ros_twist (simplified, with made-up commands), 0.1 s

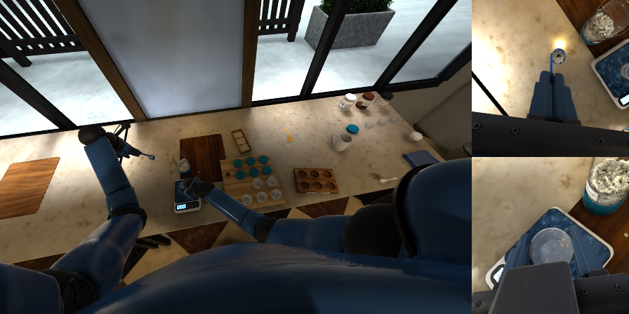R 503 193 81, 49 59 -64, 77 -64 0, 51. L 623 362 259, 30 -17 -94, -71 -70 -10, 6. Base. Head -10 57. Camera 99 -12 922, 53 -10 -84, -18 -98 0

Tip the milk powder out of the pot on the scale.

right_twist: {linear: {x: 0.000, y: -0.003, z: -0.043}, angular: {x: 0.00, y: 0.00, z: 0.00}}
right_gripper: {position: 0.048}
left_twist: {linear: {x: 0.000, y: 0.000, z: 0.000}, angular: {x: 0.00, y: 0.00, z: 0.00}}
left_gripper: {position: 0.000}
cmd_vel: {linear: {x: 0.000, y: 0.000}, angular: {z: 0.00}}
head: {pan: 0.00, tilt: 0.00}
